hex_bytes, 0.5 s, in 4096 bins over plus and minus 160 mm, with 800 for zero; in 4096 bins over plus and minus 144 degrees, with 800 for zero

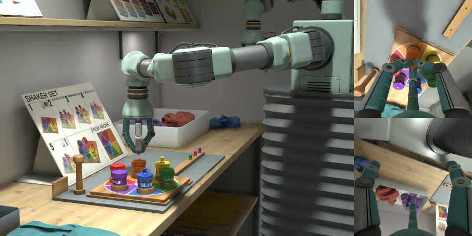R 302 141 2092, 0 100 0, -50 0 -87, 142, tips 0 -82 147, 71 41 147, -71 41 147. L -112 337 1486, 0 100 0, 82 0 58, 4, tips 0 10 145, 8 -5 146, -9 -5 146. Base. Camera 447, 0 16 99, 100 0 0

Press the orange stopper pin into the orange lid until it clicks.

80080080080080080000080080080080080080080080080080680188D800800800FFF800800800800800800800800800800800800
